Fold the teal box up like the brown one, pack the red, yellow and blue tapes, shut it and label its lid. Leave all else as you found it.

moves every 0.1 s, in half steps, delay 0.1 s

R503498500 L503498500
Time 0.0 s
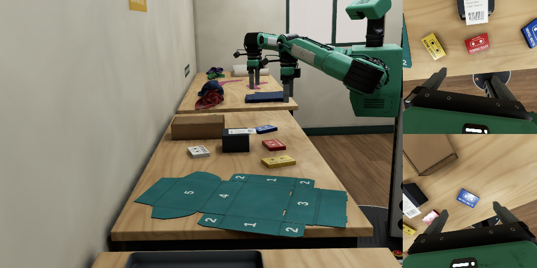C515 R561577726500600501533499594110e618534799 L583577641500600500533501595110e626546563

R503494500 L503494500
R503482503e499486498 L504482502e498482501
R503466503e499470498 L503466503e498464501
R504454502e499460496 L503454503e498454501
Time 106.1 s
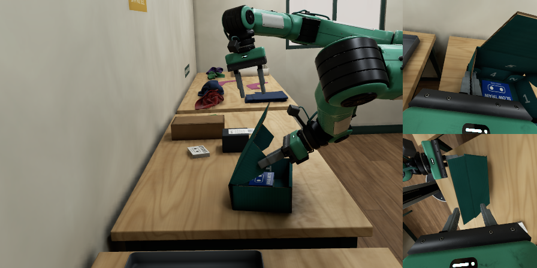C515 R537553540517598497404518520051e591509610 L534594506415549518520500598002e564523416

R488574505502500509500
R504570502
R526546496
R539536493e506514519
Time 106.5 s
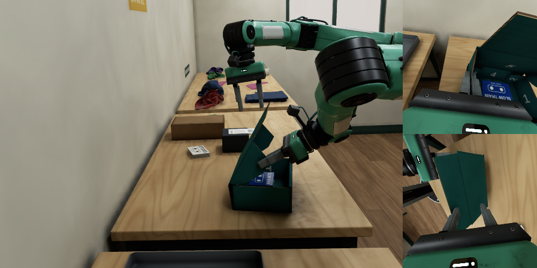C515 R535563540514599498403514520051e590514612 L534594506415549518520500598002e564523416

R537538494e505510515
R527542495e502520512
R517550499e498528507
R504550502
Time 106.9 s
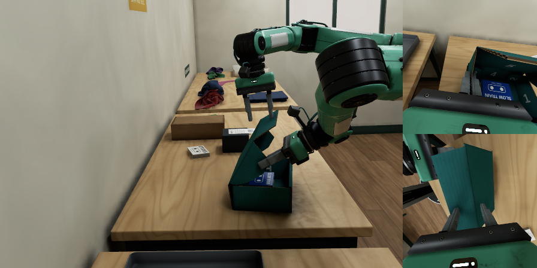C515 R543573539514599497403514521051e591517616 L534595506415549518520500598003e564523416

R493548504
R485544505500500503500
R485542505501500504500 L506500500501500502500
R503534500503500513500 L513508500503502510500e500538497
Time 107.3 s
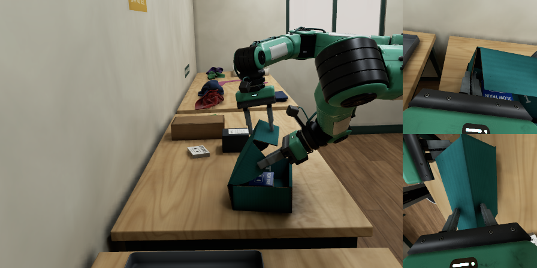C515 R542582539514599497403514520052e590522616 L534595506415550517520500598003e564523417

R523526496504500523500 L520514499507502520500e499564493
R532522494505500527500e511488522 L524518498507500523500e497570500
R530522495506500529500 L523518499507500523500e500568503
R526522496505500527500 L517520501506502526500e504574499
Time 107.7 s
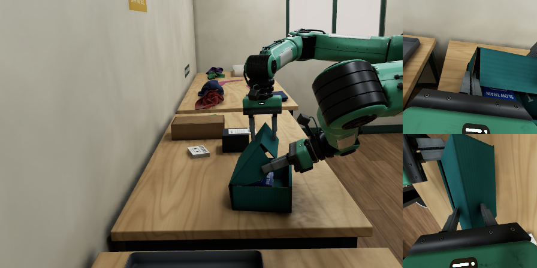C515 R544588538503600499402503521051e591522619 L536597505410539519520499598003e563534416

R521522497505500525500 L513520500505502525500e509572495
R512514498503500516500 L508510501505500515500e507546496
L504502502
hold
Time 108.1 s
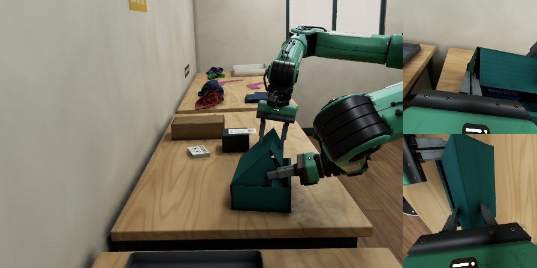C515 R549592537483599504404483520051e592520621 L540602504404521520520500598003e564548416

hold
L501498502500502500511
hold
hold
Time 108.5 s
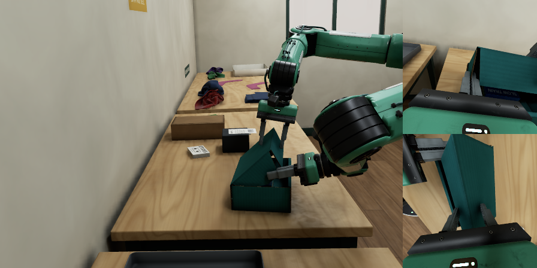C515 R549592538483598504404483520052e592520621 L540602504404522520520500598010e564548416

hold
L510496502
L539488496e514532483
L566482485501500502504e524548469
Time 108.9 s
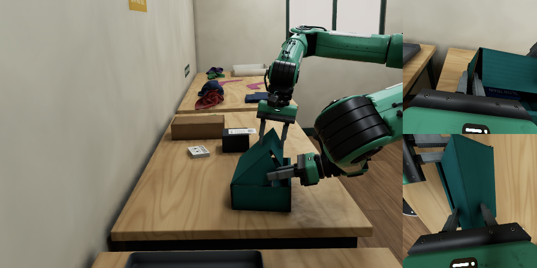C515 R549592538483599504404483520052e592520621 L540602504404521520521499598012e565548416

L558484463e534538450
L527490445500500500506e547518426
L493496433497500497500
L469498432494502492504
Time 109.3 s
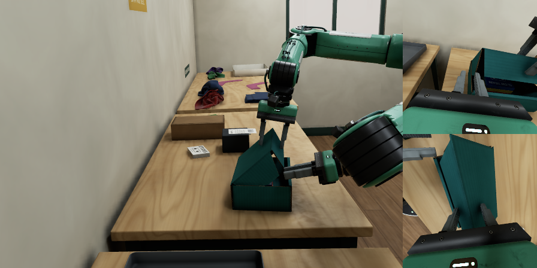C515 R549593538483599504404483520052e592520621 L550599497404522520521499598021e572555405

L446496446484504485500
R501502502500500503500 L431494459478506477505e531426450
R504510502502500512500 L425494467475506474500e520422465
R507520502505500522500 L430494470476508475500
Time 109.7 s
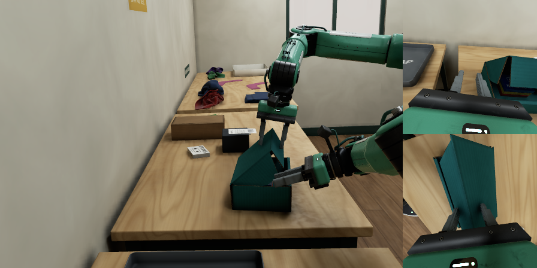C515 R549592537483598504404483520052e592520621 L541599486407531520523505597030e581544389

R510522502505500525500 L456492482484506485500
R511520501504500523500
R511520501504500520500 L501498502
R511518501504500517500
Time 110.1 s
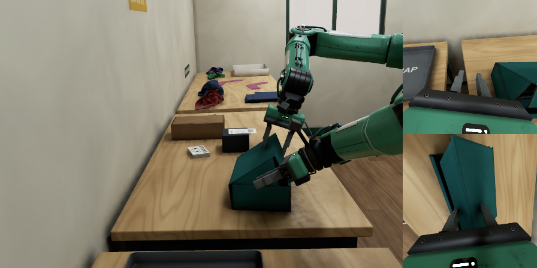C515 R550597537467594507408466519051e592520620 L529598480414547518528515595030e584535385

R506512500502500512500
hold
R501500502501500502500
hold
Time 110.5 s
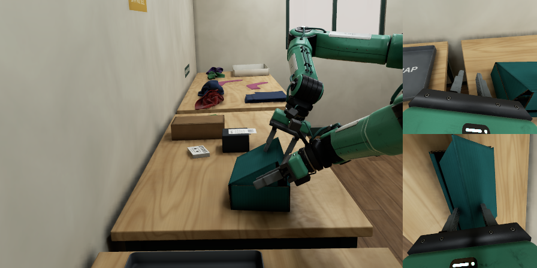C515 R552599537459591508411458518051e592521620 L529598480414547518528515595030e584535386

hold
hold
L503498503
L503500503
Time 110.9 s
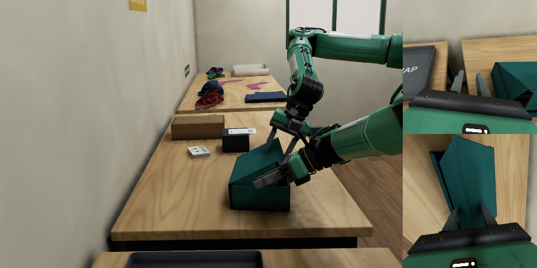C515 R552600537459591509411458518051e592521619 L529598480414547518528515595030e584535386

hold
hold
hold
R501514507502498509500 L499496511498496476503
R503526510502496514500 L497492524495494451507
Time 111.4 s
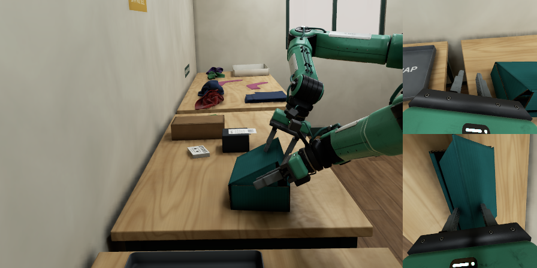C515 R552600537459591509411458518051e592521619 L529598480414547518528515595030e584535386

R506522510499496498500 L498488531495494441500e470440536
R508512506496500477500 L498490528495494441504e470438542
R510506502494500465500 L496490527495492441500
R512506498493500464500e501506504 L498490525493490443503
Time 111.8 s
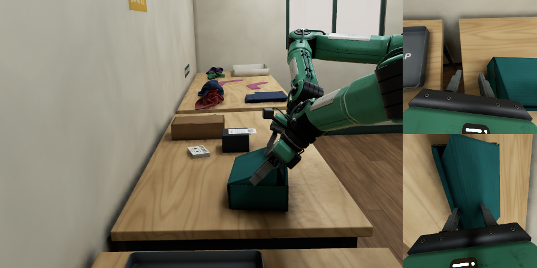C515 R552604538461592508410460516051e592523621 L528597486437577513528507596041e578524392

R510508499493500464500 L499490527493490443500
R509508498493500464500 L499490527492490441504
R509510498493500464500 L499492527490490442500
R507514499493500464500 L499492527490490448500
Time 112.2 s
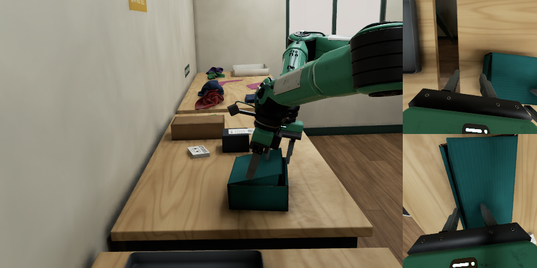C515 R554605538486599503403486518051e592526621 L526595491475597505523501597048e571517404

R506518500491500465500 L501494517493494467500
R506522500494500468500
R504516502497500481500
R504508502499500493500
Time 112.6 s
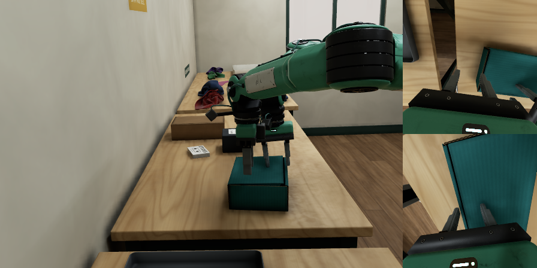C515 R554609538512599498402512518050e591533619 L526594495500600500519500598048e566517413

R501488502 L501500502500498500500
R501464502e499478498 Le497504505
R501434502e503460503 L501498502500500500500
R504420502
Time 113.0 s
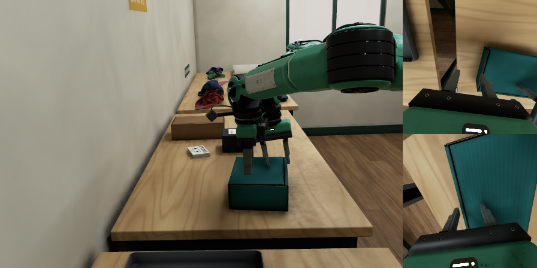C515 R554606538516599497403516518051e591532619 L526595495500600500518500598048e566517413

R504446502
R504480502
hold
hold
